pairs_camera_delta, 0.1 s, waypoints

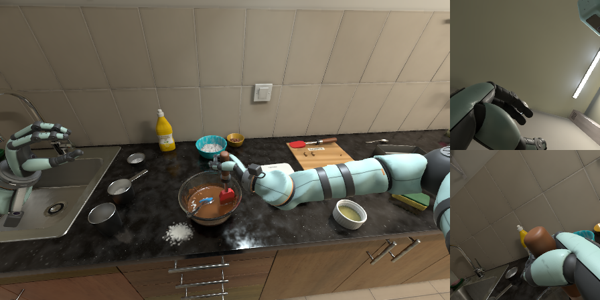R -50 46 492, -98 14 10, -1 -63 78, 0, tips 10 55 91, 18 36 62, 4 32 58. L -291 -10 331, 95 -22 22, 0 71 70, 30, tips 13 -18 104, 18 -61 106, 3 -60 105. Base. Head -6 33. Camera 563, 1 -81 -59

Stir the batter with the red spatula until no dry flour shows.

R: position x=+1 y=+0 z=+0 rotation rx=+0.3 ry=+0.6 rz=-0.7 thumb thumb_x=+4 thumb_y=+23 thumb_z=-21 index index_x=-1 index_y=-4 index_z=-7 middle middle_x=+0 middle_y=+2 middle_z=-4 | L: position x=+0 y=+0 z=+0 rotation rx=+0.4 ry=-0.1 rz=+0.1 grip=+1 thumb thumb_x=+0 thumb_y=+1 thumb_z=+0 index index_x=-1 index_y=+0 index_z=+0 middle middle_x=+0 middle_y=-1 middle_z=+0 | base forward=+0 left=+0 turn_left=+0.0 | head pan=+1.0 tilt=-0.2
